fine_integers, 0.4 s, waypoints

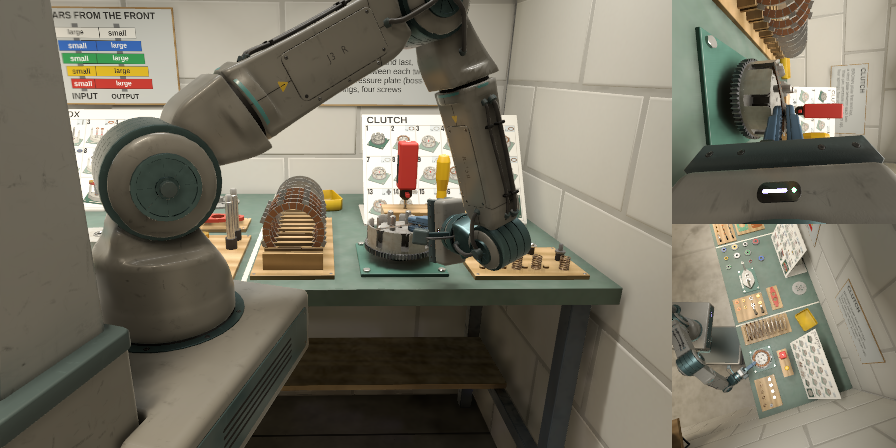R 518 -221 876, 75 64 -17, 13 11 99, 6. Base. Camera -351 -319 1155, 91 27 -31, 29 -96 1
51838,-22106,87614,8643,18771,15802,609,0,0,0

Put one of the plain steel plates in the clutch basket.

50046,-23632,88024,8614,18868,15799,1811,-4,0,-2
